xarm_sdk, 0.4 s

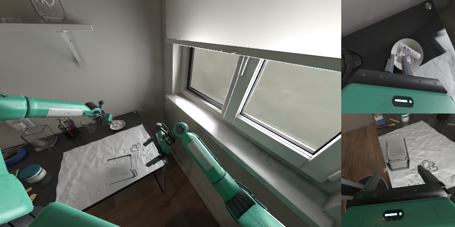R 436 223 105, -44 71 -55, 85 53 0, 110. L 632 599 55, 47 7 -88, 16 -99 1, 22. Camera 140 25 604, 78 20 -60, 25 -97 0
right.set_servo_cartesian([436.1, 222.8, 104.8, -179.8, -56.6, 121.6])
right.set_gripper_position(850)
left.set_servo_cartesian([631.7, 598.9, 55.0, 179.6, -28.2, 9.5])
left.set_gripper_position(166)

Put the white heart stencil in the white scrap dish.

right.set_servo_cartesian([436.0, 222.7, 104.9, -179.8, -56.6, 121.6])
left.set_servo_cartesian([607.2, 595.5, 110.5, 179.5, -28.2, 9.6])
left.set_gripper_position(460)
